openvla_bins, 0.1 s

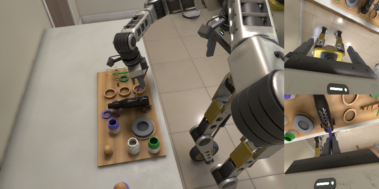R 0 -47 867, 28 62 73, -14 -73 67, 7. L 219 -82 592, 5 67 74, -29 -70 66, 110. Base. Camera 763, -5 -67 -74

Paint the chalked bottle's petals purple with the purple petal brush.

128 130 125 128 128 128 0 128 128 128 128 128 128 255 128 128 128
